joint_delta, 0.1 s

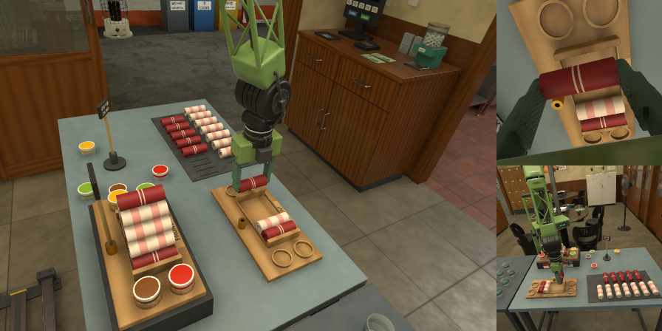R joints 10 48 112 1 20 -72, 798 -123 87, 0 0 -100, 88 -48 0, 77. Torso joints 736. Base. Camera 255 -402 595, 70 38 -60, 53 -84 9

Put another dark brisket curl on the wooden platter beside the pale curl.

R533501507496493472498 B500500500
